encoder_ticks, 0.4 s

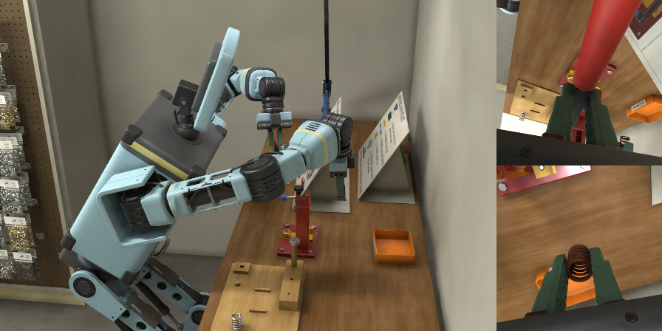R joints 140 4 -91 64 -75 89 -118, 587 37 187, 8 13 -99, 1 99 13, 24. L joints -3 106 63 132 127 -71 -18, 371 226 216, 12 -48 -87, 97 26 -1, 14. Torso joints 314. Base. Camera 617 -1642 1041, -16 89 -42, 99 17 -3
3641,2089,1016,2774,1193,3060,702,24,2017,3256,2760,3554,3487,1240,1839,14,314,0,0,2048

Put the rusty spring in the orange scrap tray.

3565,2144,1032,2694,1144,2923,577,0,2018,3254,2761,3554,3489,1240,1838,0,314,0,0,2048
